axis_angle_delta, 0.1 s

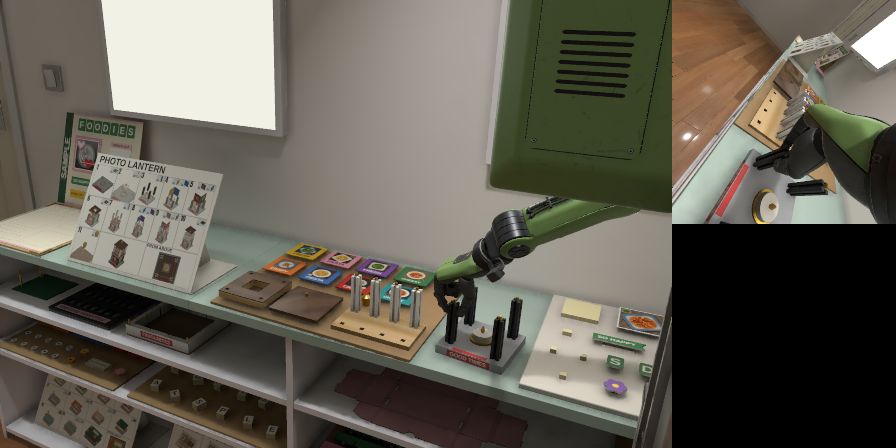R 274 -429 99, -1 -20 -98, 99 -11 1, 4, tips 15 34 124, 15 63 125, 6 43 68, -10 41 60. Base. Camera -1 649 685, 42 -84 -35, -89 -45 1

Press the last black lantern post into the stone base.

position: 0.0 0.1 -0.3; rotation: -0.21 0.38 -0.90 0.6; gripper: 0.0; thumb: 0.0 0.5 -0.1; index: 0.1 -0.6 -0.2; middle: 0.0 0.0 0.0; ring: 0.0 0.0 0.0
base: 0.0 0.0 0.0
